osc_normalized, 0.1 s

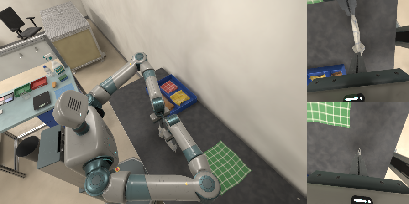R 486 -70 156, 0 1 -100, -98 -18 -1, 2. L 458 81 156, 0 0 -100, -98 -18 0, 2. Base. Camera 320 -497 1150, 12 63 -77, 93 -35 -13

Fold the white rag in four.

[-0.025, -0.006, 0.013, 0.000, 0.000, 0.000, 1.00, -0.025, -0.007, 0.007, 0.000, 0.000, 0.000, 1.00, 0.000, 0.000, 0.000]
